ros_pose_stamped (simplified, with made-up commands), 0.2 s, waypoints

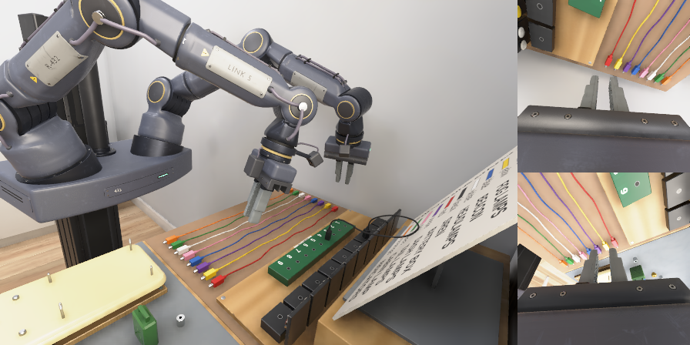R 537 -24 129, -19 -24 -95, 80 -60 0, 16. L 640 314 129, -1 31 -95, -100 -4 0, 16. Base. Camera 760 -419 382, -45 83 -34, 86 50 7
right_pose: {position: {x: 0.5368, y: -0.0238, z: 0.1293}, orientation: {x: 0.884, y: 0.441, z: -0.140, w: 0.069}}
right_gripper: {position: 0.0158}
left_pose: {position: {x: 0.6398, y: 0.3144, z: 0.1294}, orientation: {x: -0.712, y: 0.684, z: 0.114, w: 0.110}}
left_gripper: {position: 0.0158}
base: {forward: 0.0000, left: 0.0000, turn_left: 0.000}

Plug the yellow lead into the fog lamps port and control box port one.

right_pose: {position: {x: 0.5244, y: -0.0399, z: 0.1171}, orientation: {x: 0.850, y: 0.480, z: -0.190, w: 0.108}}
left_pose: {position: {x: 0.6283, y: 0.3244, z: 0.1178}, orientation: {x: -0.676, y: 0.703, z: 0.155, w: 0.159}}
